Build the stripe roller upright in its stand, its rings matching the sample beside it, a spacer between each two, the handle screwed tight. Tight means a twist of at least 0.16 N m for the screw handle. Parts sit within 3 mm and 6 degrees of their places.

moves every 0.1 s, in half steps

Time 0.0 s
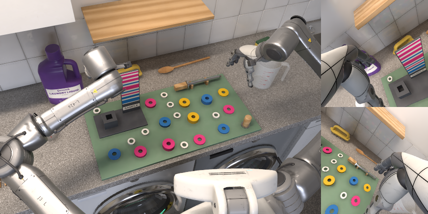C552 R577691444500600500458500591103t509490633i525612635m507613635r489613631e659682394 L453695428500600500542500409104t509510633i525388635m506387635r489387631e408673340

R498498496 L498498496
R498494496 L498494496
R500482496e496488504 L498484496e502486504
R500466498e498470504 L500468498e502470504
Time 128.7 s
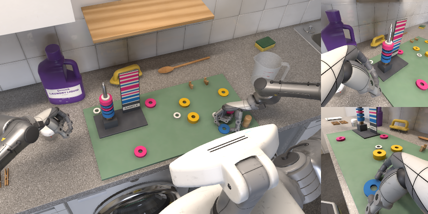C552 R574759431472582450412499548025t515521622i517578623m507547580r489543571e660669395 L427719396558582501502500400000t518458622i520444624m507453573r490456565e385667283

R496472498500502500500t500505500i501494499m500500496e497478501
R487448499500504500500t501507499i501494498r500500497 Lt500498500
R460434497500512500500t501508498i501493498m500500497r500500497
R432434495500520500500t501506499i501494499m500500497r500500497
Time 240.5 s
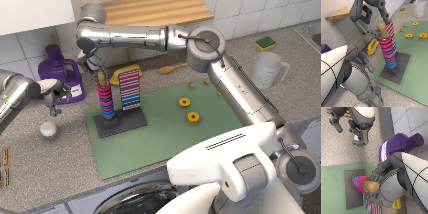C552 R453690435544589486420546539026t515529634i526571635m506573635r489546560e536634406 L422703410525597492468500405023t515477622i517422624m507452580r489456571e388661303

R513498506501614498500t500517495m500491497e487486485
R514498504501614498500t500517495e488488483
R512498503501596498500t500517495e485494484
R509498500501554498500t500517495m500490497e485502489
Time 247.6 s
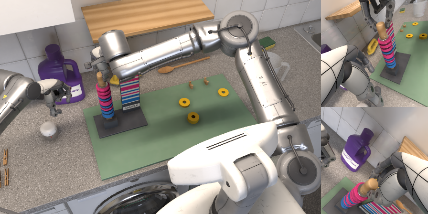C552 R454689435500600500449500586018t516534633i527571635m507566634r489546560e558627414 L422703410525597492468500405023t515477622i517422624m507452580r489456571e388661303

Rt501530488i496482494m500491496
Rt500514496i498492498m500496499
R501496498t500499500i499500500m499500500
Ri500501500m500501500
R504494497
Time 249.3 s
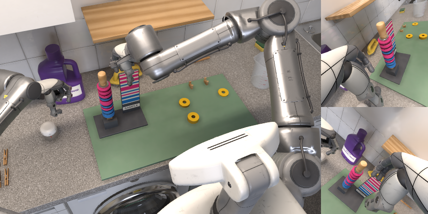C552 R475673419499600501449499586055t513515634i526587635m507586635r489543571e578613411 L423703410525597492468500405023t515477622i517422624m507452580r489456571e388661303

hold
hold
hold
hold
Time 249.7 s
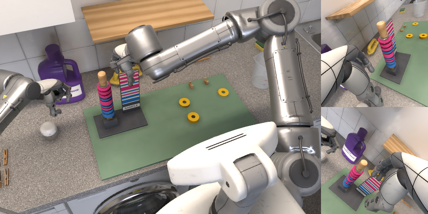C552 R475674419500600500449500586055t513515634i526587635m507586635r489543571e578613411 L422704410525596492468500405023t515477622i517422624m507452580r489456571e388661303

hold
hold
hold
hold
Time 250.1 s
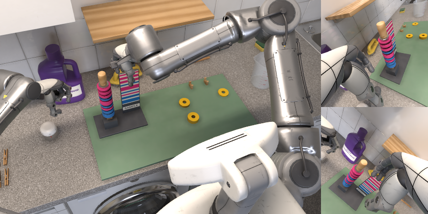C552 R476674419500600500449500586055t513515634i526587635m507586635r489543571e578613411 L422703410525597492468500405023t515477622i517422624m507452580r489456571e388661303

hold
hold
hold
hold
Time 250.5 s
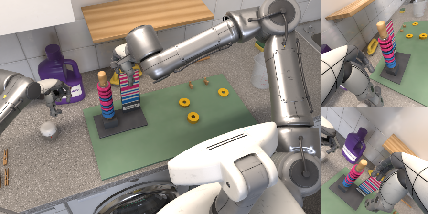C552 R476674419500600500449500586055t513515634i526587635m507586635r489543571e578613411 L423703410525597492468500405023t515477622i517422624m507452580r489456571e388661303

done
